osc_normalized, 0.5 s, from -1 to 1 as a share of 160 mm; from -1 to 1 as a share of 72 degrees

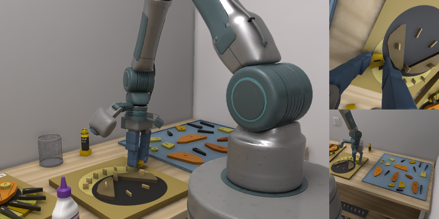R 471 101 52, -5 11 -99, -47 87 12, 32. Base. Camera -499 519 472, 86 -46 -24, -47 -88 0

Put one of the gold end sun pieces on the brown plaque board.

[0.002, -0.001, -0.032, 0.000, 0.000, 0.000, 0.50, 0.000, 0.000, 0.000]
